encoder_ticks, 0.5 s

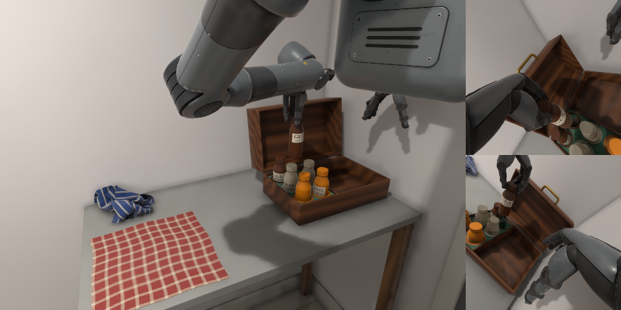R joints -43 21 15 142 32 -65 -3, 322 -390 270, 0 0 -100, 100 0 0, 96, tips 17 -13 122, 29 106 124, 6 107 125, -18 107 121. L joints 50 15 -74 95 22 -61 52, 489 -188 271, 2 -5 -100, -75 66 -5, 22, tips 16 -27 123, 25 -67 125, 6 -65 125, -14 -59 121. Torso joints 885. Camera -133 461 537, 77 -50 -40, -56 -83 -3
1563,2283,2215,3667,2411,1306,2014,96,17,-13,122,29,106,124,6,107,125,-18,107,121,2614,2219,1207,3124,2298,1355,2635,22,16,-27,123,25,-67,125,6,-65,125,-14,-59,121,885

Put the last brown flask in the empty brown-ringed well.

1562,2282,2215,3667,2411,1307,2013,96,17,-13,122,29,106,124,6,107,125,-18,107,121,2647,2160,1155,2974,2374,1469,2532,7,22,-56,112,23,-44,117,6,-54,121,-13,-59,120,886
